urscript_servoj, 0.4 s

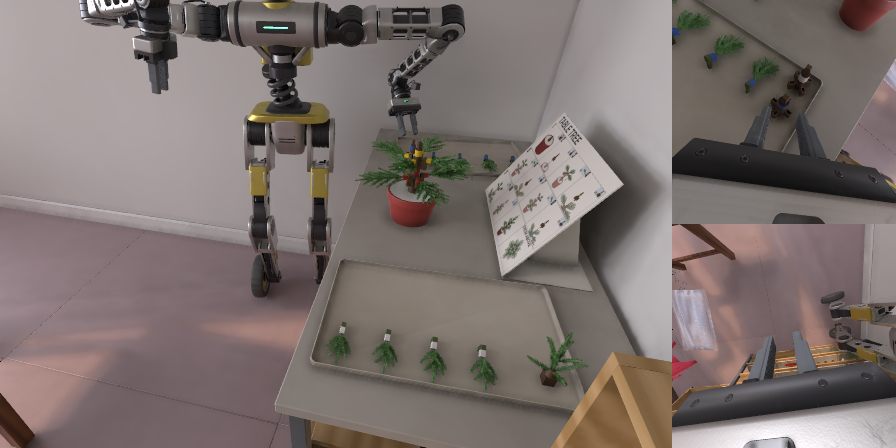R joints 107 54 -91 111 100 -107 -26, 396 -252 1111, -2 -16 -99, -99 12 0, 25. L joints 154 84 75 125 -75 -88 -16, 14 444 872, 63 23 -74, 34 -94 0, 36. Torso joints 462. Base. Camera 1374 242 1376, -83 -4 -56, -5 100 1
servoj([1.8676, 0.9354, -1.5885, 1.9388, 1.7450, -1.8605, -0.4513]) # right
rq_move(197) # right
servoj([2.6874, 1.4728, 1.3174, 2.1782, -1.3114, -1.5377, -0.2711]) # left
rq_move(171) # left
set_torso([0.462])
set_base([0.000, 0.000, 0.0000])

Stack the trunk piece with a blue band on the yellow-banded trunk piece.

servoj([2.7525, 1.4943, 1.3996, 2.1188, -1.2313, -1.4077, -0.2733]) # left
